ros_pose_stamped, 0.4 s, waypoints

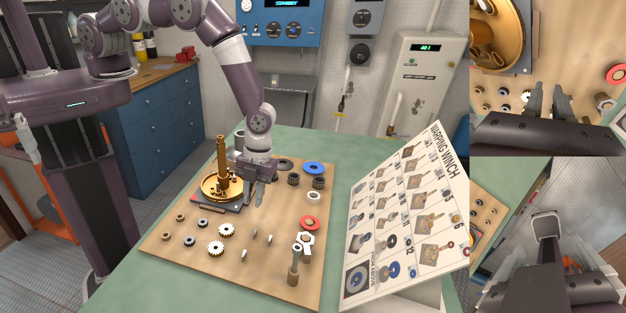R 343 -67 292, 0 0 -100, 0 -100 0, 94. L 471 405 80, 5 -13 -99, 83 56 -3, 22. Base. Camera 910 112 548, -74 41 -53, 50 87 -3
right_pose: {position: {x: 0.3435, y: -0.0675, z: 0.2922}, orientation: {x: 1.000, y: 0.000, z: -0.001, w: 0.001}}
right_gripper: {position: 0.0940}
left_pose: {position: {x: 0.4707, y: 0.4045, z: 0.0804}, orientation: {x: 0.469, y: 0.880, z: -0.043, w: 0.054}}
left_gripper: {position: 0.0221}
base: {forward: 0.0000, left: 0.0000, turn_left: 0.000}

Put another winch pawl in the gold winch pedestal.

right_pose: {position: {x: 0.3439, y: -0.0673, z: 0.2920}, orientation: {x: 1.000, y: 0.000, z: -0.001, w: 0.000}}
left_pose: {position: {x: 0.5187, y: 0.3820, z: 0.0615}, orientation: {x: 0.319, y: 0.945, z: -0.022, w: 0.065}}
